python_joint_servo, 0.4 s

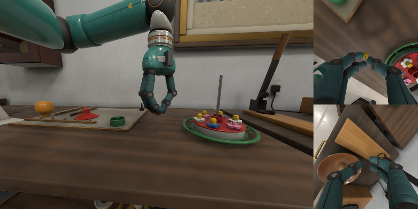R joints 131 66 -100 63 -56 68 134, 694 -243 160, 25 31 -92, 37 85 39, 15, tips 0 -17 145, 12 16 147, -12 16 147. L joints 103 75 -59 127 -80 95 50, 410 185 87, -1 -1 -100, 90 -44 -1, 2, tips 0 10 145, 12 -13 146, -12 -4 144. Torso joints 365. Base. Head 31 10. Camera 172 49 144, 84 51 -17, 52 -85 0
right.servo_j([2.291, 1.153, -1.753, 1.102, -0.976, 1.188, 2.344])
right.gripper.move(0.015)
right.move_thumb(0.000, -0.017, 0.145)
right.move_index(0.012, 0.016, 0.147)
right.move_middle(-0.012, 0.016, 0.147)
left.servo_j([1.800, 1.314, -1.030, 2.211, -1.394, 1.651, 0.873])
left.gripper.move(0.002)
left.move_thumb(0.000, 0.010, 0.145)
left.move_index(0.012, -0.013, 0.146)
left.move_middle(-0.012, -0.004, 0.144)
torso.move(0.365)
base.move(0.000, 0.000, 0.000)
head.move(0.546, 0.172)

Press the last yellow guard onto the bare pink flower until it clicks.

left.servo_j([1.832, 1.178, -1.037, 2.172, -1.417, 1.687, 0.684])
left.gripper.move(0.000)
left.move_thumb(0.000, 0.004, 0.142)
left.move_index(0.012, -0.003, 0.142)
left.move_middle(-0.012, -0.004, 0.143)
head.move(0.544, 0.172)
